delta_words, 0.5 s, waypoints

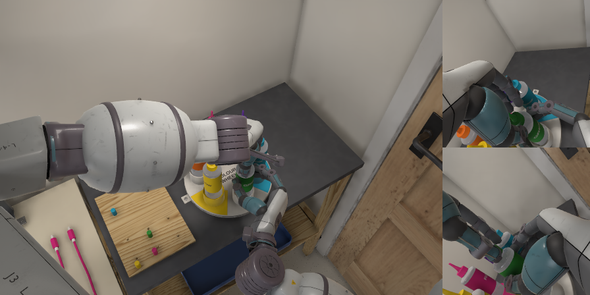R 58 821 500, -49 20 85, 86 1 50, 40, tips 21 27 153, 34 87 155, 9 87 155. L 53 762 511, 2 100 -2, -24 -1 -97, 35, tips 21 -30 153, 34 -86 155, 9 -85 155. Base. Camera 1757, -1 81 59, 100 1 0

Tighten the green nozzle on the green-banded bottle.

R down 1 tipaway 0 close 15t498517496i499490498m500491497 L left 2 down 1 away 2 ccw 52 tipleft 1 close 1t500500500i500499500 B500500500
